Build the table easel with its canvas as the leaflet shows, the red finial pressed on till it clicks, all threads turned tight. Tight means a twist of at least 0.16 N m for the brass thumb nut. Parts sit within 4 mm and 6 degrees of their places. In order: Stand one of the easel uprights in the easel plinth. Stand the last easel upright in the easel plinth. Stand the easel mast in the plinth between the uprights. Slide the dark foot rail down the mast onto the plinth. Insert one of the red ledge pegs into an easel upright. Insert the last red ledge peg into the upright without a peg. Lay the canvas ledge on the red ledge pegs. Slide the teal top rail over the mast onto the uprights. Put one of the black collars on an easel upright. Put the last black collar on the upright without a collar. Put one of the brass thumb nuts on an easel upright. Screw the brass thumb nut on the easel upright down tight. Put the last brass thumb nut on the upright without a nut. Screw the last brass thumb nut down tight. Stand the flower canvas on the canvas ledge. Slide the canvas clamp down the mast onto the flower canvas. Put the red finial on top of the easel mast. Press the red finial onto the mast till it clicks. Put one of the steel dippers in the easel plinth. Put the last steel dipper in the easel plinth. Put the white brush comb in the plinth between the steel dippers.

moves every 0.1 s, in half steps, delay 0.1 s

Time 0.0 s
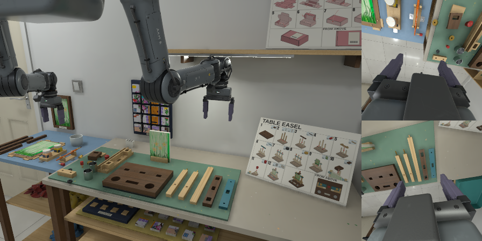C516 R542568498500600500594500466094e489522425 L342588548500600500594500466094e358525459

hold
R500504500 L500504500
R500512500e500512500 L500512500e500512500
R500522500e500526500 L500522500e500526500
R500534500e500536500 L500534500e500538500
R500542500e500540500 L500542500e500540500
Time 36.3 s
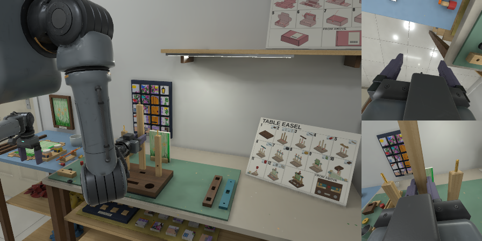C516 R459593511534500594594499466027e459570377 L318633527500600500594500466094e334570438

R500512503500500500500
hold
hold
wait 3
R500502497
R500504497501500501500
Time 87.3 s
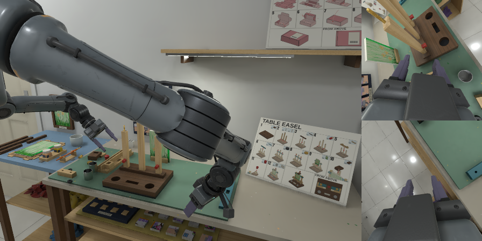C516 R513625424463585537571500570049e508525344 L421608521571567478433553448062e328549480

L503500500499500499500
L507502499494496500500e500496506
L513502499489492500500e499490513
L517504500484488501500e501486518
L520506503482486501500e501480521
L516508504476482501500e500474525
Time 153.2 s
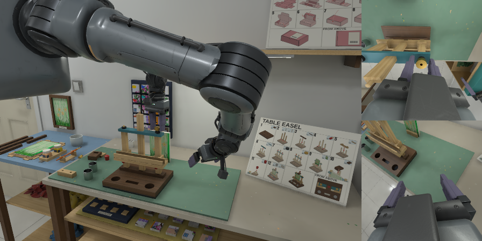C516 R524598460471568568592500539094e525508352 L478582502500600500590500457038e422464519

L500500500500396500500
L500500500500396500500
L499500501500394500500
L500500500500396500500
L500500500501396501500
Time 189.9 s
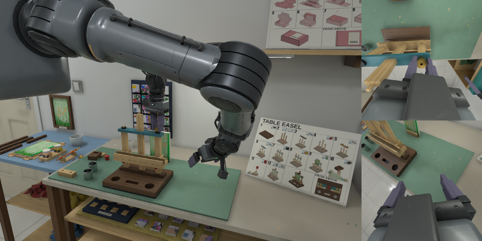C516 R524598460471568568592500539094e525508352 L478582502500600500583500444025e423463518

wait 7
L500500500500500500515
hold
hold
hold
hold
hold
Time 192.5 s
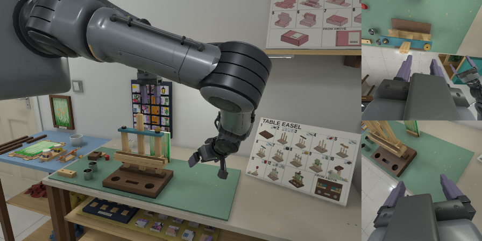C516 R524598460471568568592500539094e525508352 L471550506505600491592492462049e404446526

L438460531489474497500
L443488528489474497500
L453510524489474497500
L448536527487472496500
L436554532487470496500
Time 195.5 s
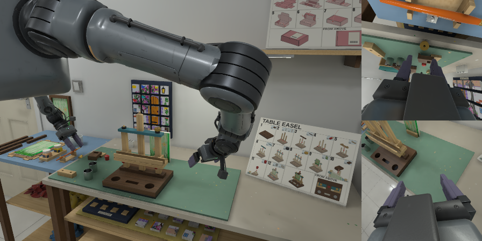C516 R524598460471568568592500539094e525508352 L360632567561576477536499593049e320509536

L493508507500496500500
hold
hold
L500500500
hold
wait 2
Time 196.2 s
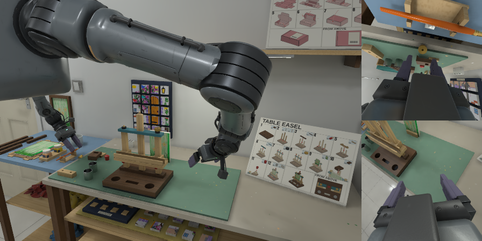C516 R524598460471568568592500539094e525508352 L358633568561576478534500594049e321513536

L511524497500496500500
L520546494499494501500
L521552490499496501500
L518546496
L508528497
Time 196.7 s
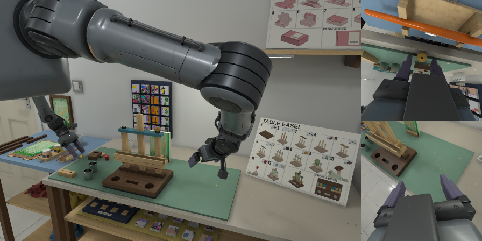C516 R524598460472568568592500539094e525508352 L362642567561576480531501595049e325520534

hold
hold
L499498501500500500460
L500500500500500500460
L500500500500500500460
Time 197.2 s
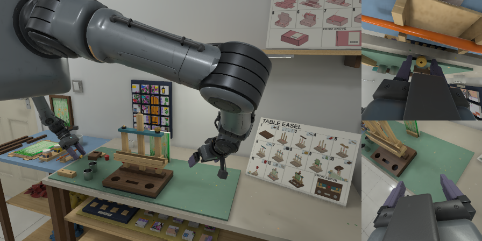C516 R524598460471568568592500539094e525508352 L363644566561576480531500595049e327524533

L500500500
L500500500500500500466
hold
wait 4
L504476499
L507452496500498500500
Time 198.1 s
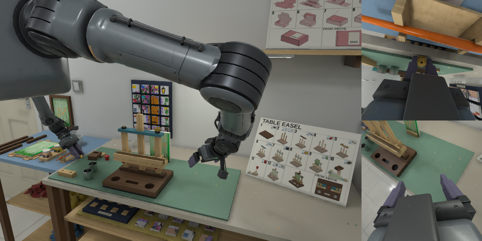C516 R524598460471568568592500539094e525508352 L363644566561576480531500595025e327524533

L513450496500494503500
L523458486499490507500
L543456472496484513500
L555448465496480516500
L565442461496478518500
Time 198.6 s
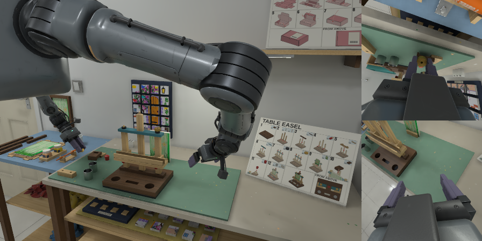C516 R524598460471568568592500539094e525508352 L369632563559580484522503597025e319506536

L569440456496476518500
L571438455496476518500
L571438455496476518500
L571440458496474518500
L571440458496474518500
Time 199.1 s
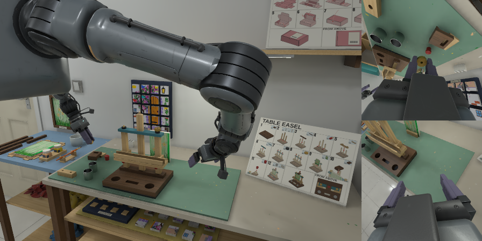C516 R524598460471568568592500539094e525508352 L387615551546589494498508600025e311495534

L569440456496476518500
L569438456496476518500
L569438456494474520500
L569440456494474520500
L568438455496474518500
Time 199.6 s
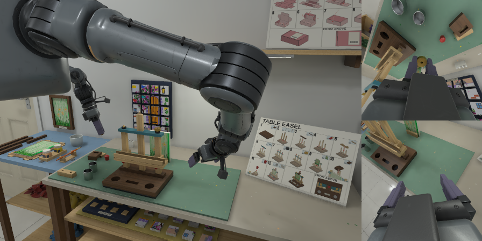C516 R524598460471568568592500539094e525508352 L406598539530595500473509596025e320494540

L568438455497474520500
L568438455496474521500
L568440455494476520500e629472527
L555454462496478516500e616462515
L545468469497480514500e599462506
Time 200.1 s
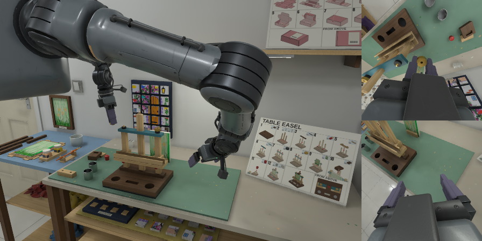C516 R524598460471568568592500539094e525508352 L425580526512599502449505586025e351491549

Re500500500 L545480469496482513500e596462498
L550490468497486511500e593460492
L537504475499490507500e569472490
L520512486499494504500e542486492
L509512494
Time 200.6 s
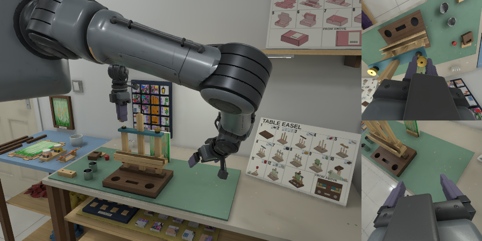C516 R524598460471568568592500539094e525508352 L437576518501600501437500577025e376481548

L503510500
L500506500
hold
hold
hold
hold
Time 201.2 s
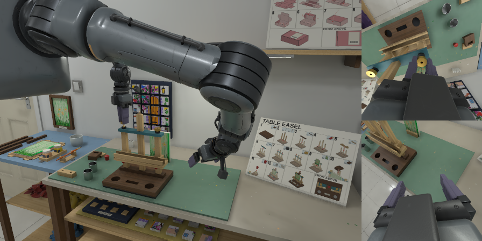C516 R524598460471568568592500539094e525508352 L438578517500600500436500577025e378481548

L500500497501500499500
L501502496
L503504497
L501508501
L500510500
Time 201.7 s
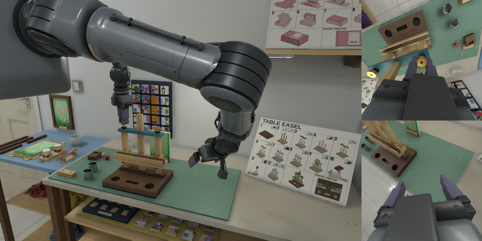C516 R524598460471568568592500539094e525508352 L439579517501600501436500577025e378481548

L500508500501506499500
L500504500500542500500
L500502500501580501500
L499502499501598501500
L497502500501602501500e506484497
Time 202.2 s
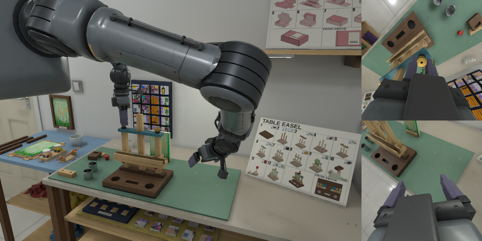C516 R524598460471568568592500539094e525508352 L439580517501600501472499596025e379481548

L499502501501600501500
L499502501500600503500
L499502501501600501500e510480496
L499502501501600501500
L499500501501600501500
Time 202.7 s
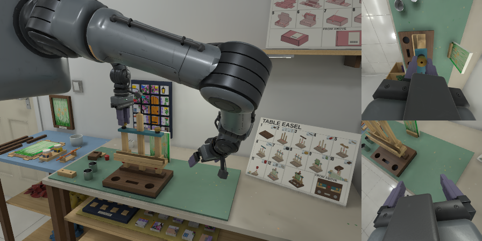C516 R524598460472568568592500539094e525508352 L439580517501600500563499578025e380477547

L499500501501600501500
L497500500501600501500
L499500501501600501500e513478493
L499500501499600501500
L499500501499592501500
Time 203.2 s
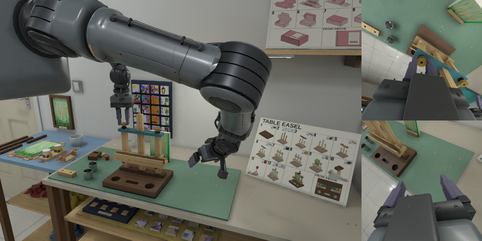C516 R524598460471568568592500539094e525508352 L438580517501600500600499493025e382472546

L500500500501556501500
L499500499501520501500
hold
L499500501
hold
hold
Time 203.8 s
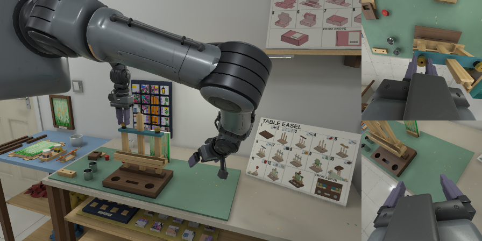C516 R524598460471568568592500539094e525508352 L438580517501600500591499459025e383470545

L499500501501500501513
hold
hold
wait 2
L500500500
hold
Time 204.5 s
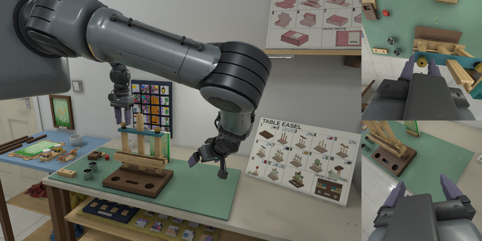C516 R524598460471568568592500539094e525508352 L438580517500600501591500459038e383470545

hold
L500502500
L500506500
L500506500500474500500
L500504500500432500500
L500502500500404500500e491516506
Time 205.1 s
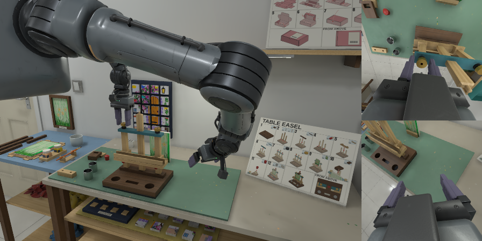C516 R524598460471568568592500539094e525508352 L438581517500600501594500466038e383471545

L501500499499394499500
L500500500500392500500
L500500500500392500500e493514504
L500500500500394500500
L500500500500394500500
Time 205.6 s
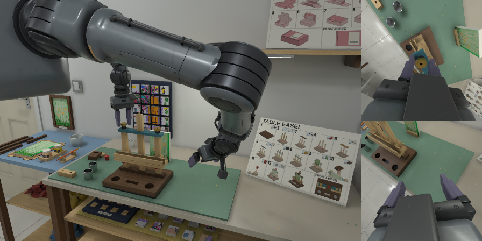C516 R524598460471568568592500539094e525508352 L438581517500600500580500560038e381476547

L500500500500392500500
L500500500500392500500
L500500500500394500500e496512501
L500500500501394499500
L500500500500394500500
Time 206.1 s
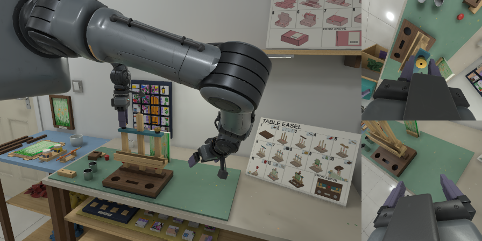C516 R524598460471568568592500539094e525508352 L438581517500600500490500600038e379481548

L499500499500392500500
L500500500501392501500e500510500
Re500502500 L500502500500394500500e503500500
Re500500500 L501500501500394500500e504490499
L500498500500394500500
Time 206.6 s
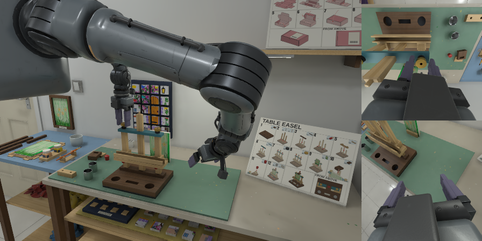C516 R524598460471568568592500539094e525508352 L438581517500600500410500543038e378484548

L500500500500392500500
Re500502500 L499502499500392500500e503496500
L500500500500394500500e504486499
L501498501500394500500
Re500498500 L500500500500392500500e499510501
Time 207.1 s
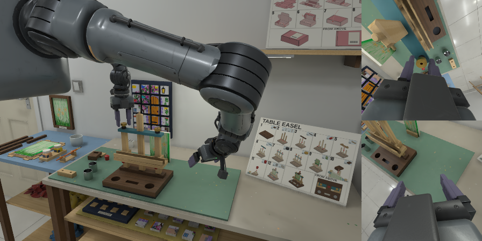C516 R524598460471568568592500539094e525508352 L438581517501600500417501445038e378483548

Re500498500 L500500500500394500500e504492499
Re500498500 L500500500500394500500e504490499
L500500500500394500500
L499500499500392500500
L500500500500392500500e496512501
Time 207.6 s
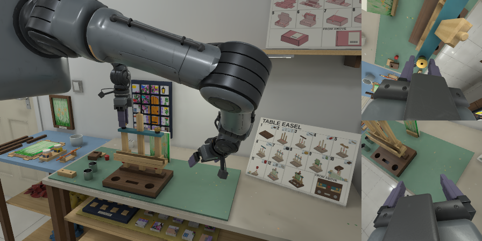C516 R524598460471568568592500539094e525508352 L438581517500600500504500400038e378484548

L500500500500418500500
L500500500500462500500
hold
hold
L500500500500500500482
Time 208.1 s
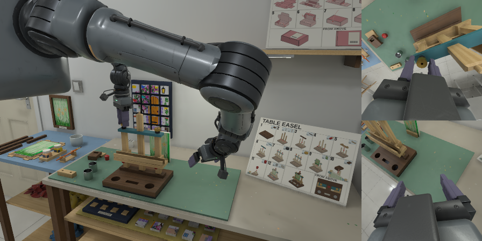C516 R524598460471568568592500539094e525508352 L438581517500600500558500419038e378486548

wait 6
L500500500500500500490
hold
hold
hold
hold
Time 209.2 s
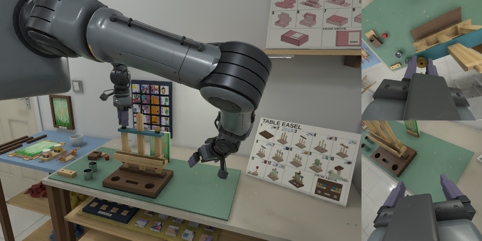C516 R524598460471568568592500539094e525508352 L438581517500600500559500419027e378486548

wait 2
L500500500500546500500
L500500500500592500500
L500500500500606500500e503486500
L500500500500606500500
L500500500500606500500e504480499
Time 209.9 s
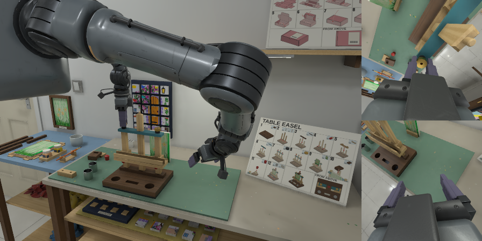C516 R524598460471568568592500539094e525508352 L438581517500600500497500400027e378485548

L500500500500606500500
L500500500499608501500
L500500500499608501500e508484497
L500500500500606500500
L500500500500606500500e510478496
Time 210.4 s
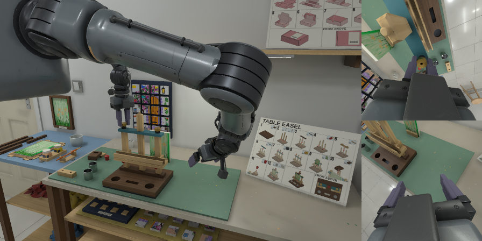C516 R524598460471568568592500539094e525508352 L438581517500600500413500450027e380480548

L499500499500608500500
L499500499500608500500
L500500500500608500500
L500500500501606501500e511478494
L500500500501606501500
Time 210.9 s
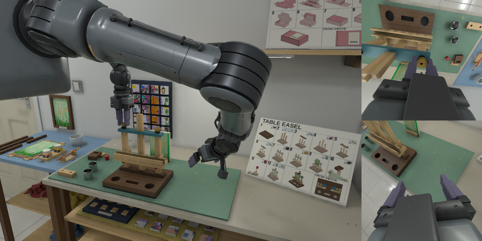C516 R524598460471568568592500539094e525508352 L438581517501600500413501549027e381476547

L499500501499608501500
L499498501499608501500
L499498501500606500500e501500499
L500498500501606501500
L500498500500608500500e504500499
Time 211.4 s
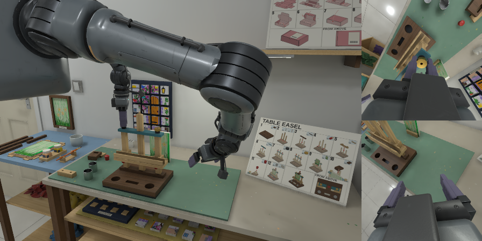C516 R524598460471568568592500539094e525508352 L438581517500600500497500600027e383472546

L500498500500608500500e499504501
L500498500500606500500
L500498500500606500500e501498499
L500498500500608500500e500502500
L500498500500608500500
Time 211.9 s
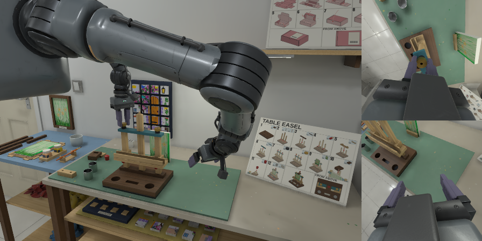C516 R524598460471568568592500539094e525508352 L438581517500600500584500554027e383472546

L501498501500606500500
L501498501500606500500
L500498500500600500500
L500498500500562500500
hold
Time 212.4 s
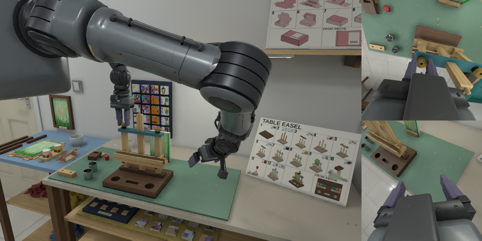C516 R524598460471568568592500539094e525508352 L438581517500600500593500463027e385469545

hold
L500498500500500500500
L500498500500502500511
hold
hold
hold
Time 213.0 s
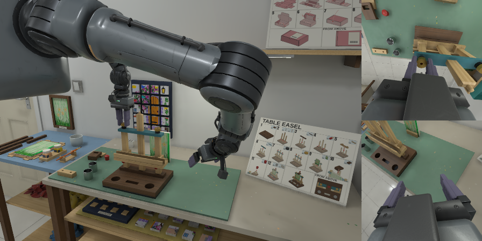C516 R524598460471568568592500539094e525508352 L438581517500600500591500459027e385469545

hold
hold
L499500501500492500500
L499500501500454500500
L500502500500414500500e497512503
